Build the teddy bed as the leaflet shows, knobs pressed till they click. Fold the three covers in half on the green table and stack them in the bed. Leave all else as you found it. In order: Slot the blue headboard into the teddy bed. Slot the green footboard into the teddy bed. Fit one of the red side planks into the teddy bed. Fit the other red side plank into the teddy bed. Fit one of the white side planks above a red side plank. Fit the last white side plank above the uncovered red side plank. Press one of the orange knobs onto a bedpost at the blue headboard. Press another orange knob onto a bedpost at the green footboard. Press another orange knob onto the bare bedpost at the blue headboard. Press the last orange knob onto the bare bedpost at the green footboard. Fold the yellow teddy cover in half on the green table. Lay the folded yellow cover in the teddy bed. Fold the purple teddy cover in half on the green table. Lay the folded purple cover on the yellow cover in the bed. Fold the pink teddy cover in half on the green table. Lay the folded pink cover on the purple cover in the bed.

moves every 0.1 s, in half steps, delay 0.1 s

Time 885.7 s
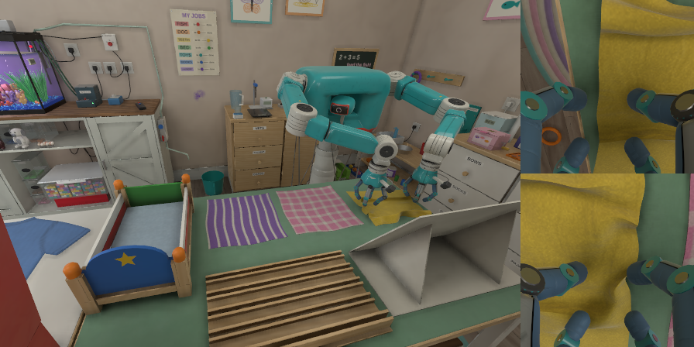C530 R605628427500600501419499559044t500471623i528500623m500529623r472500623e538562451 L656630435500600501441501420045t500529623i529500623m500471623r471500623e700562490

R499484526 L491480520
R499494536500502500500 L486490527499500502500
R498500545 L481498533
R496502551 L480502539500502500500
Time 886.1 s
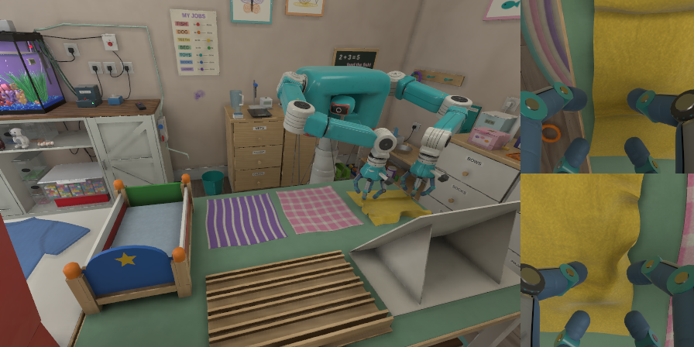C530 R605624433500600500420500560044t500471623i528500623m500529623r472500623e535560451 L654626439500600500441500420045t500529623i529500623m500471623r471500623e702560490

R496502554 L479502544
R499502553 L479502544
R500500549500502500500 L481502541
R498500545 L482502536500502500500
